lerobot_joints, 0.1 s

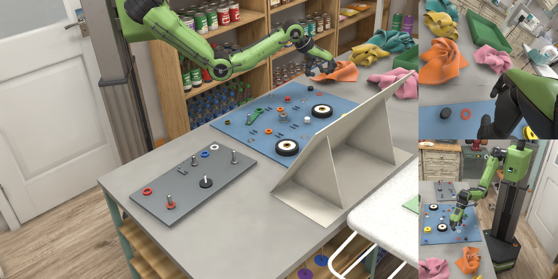R joints 38 0 78 -79 1, 674 -159 93, 0 0 -100, 100 -1 0, 23, tips 16 20 107, 16 73 107, 6 43 74, -10 40 66. Torso joints 697. Base. Camera 284 -1547 760, -4 84 -54, 99 -3 -12
{"j1.pos": 37.9, "j2.pos": 0.4, "j3.pos": 78.0, "j4.pos": -79.0, "j5.pos": 0.5, "grip.pos": 24, "thumb_x.pos": 16.2, "thumb_y.pos": 20.2, "thumb_z.pos": 106.8, "index_x.pos": 16.5, "index_y.pos": 73.4, "index_z.pos": 107.4, "middle_x.pos": 6.2, "middle_y.pos": 43.4, "middle_z.pos": 74.0, "ring_x.pos": -10.0, "ring_y.pos": 40.4, "ring_z.pos": 66.0, "t1.pos": 697.1, "forward.pos": 0.0, "left.pos": 0.0, "turn_left.pos": 0.0}

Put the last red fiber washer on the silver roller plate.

{"j1.pos": 36.5, "j2.pos": -0.4, "j3.pos": 72.0, "j4.pos": -71.6, "j5.pos": -0.7, "grip.pos": 24, "thumb_x.pos": 16.2, "thumb_y.pos": 19.9, "thumb_z.pos": 106.8, "index_x.pos": 16.5, "index_y.pos": 73.6, "index_z.pos": 107.3, "middle_x.pos": 6.2, "middle_y.pos": 43.4, "middle_z.pos": 74.1, "ring_x.pos": -10.0, "ring_y.pos": 40.1, "ring_z.pos": 66.1, "t1.pos": 697.0, "forward.pos": 0.0, "left.pos": 0.0, "turn_left.pos": 0.0}
